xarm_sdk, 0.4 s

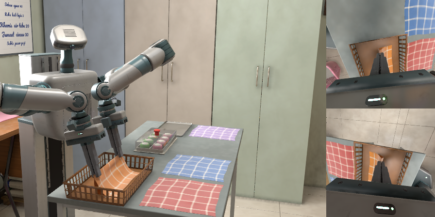R 522 -293 79, 24 11 -96, -91 -33 -27, 2. L 453 -98 80, 26 8 -96, 91 33 27, 2. Base. Camera 1389 -1148 569, -56 80 -21, 82 57 2
right.set_servo_cartesian([522.4, -293.4, 79.1, -164.5, 1.0, -70.0])
right.set_gripper_position(14)
left.set_servo_cartesian([452.6, -97.7, 79.9, 164.4, 0.9, 109.5])
left.set_gripper_position(14)
base.move(0.0, 0.0, 0.0)

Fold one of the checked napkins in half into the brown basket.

right.set_servo_cartesian([512.8, -296.9, 65.9, -163.4, 1.1, -70.0])
right.set_gripper_position(23)
left.set_servo_cartesian([442.6, -101.4, 67.2, 163.3, 0.9, 109.5])
left.set_gripper_position(23)
base.move(0.2, -0.1, 0.0)
